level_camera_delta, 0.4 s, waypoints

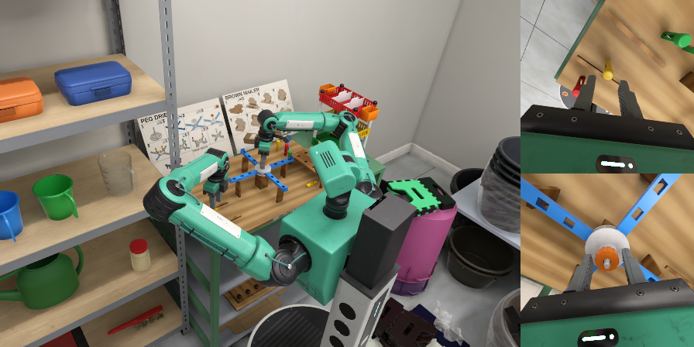R 87 1016 1452, -1 100 1, -12 1 -99, 43. L -99 1045 1200, 0 100 2, 42 -2 91, 34. Base. Camera 1166, 4 60 80, 100 -7 0

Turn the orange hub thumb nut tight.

R500500500500498500460 L500500500 B500500500
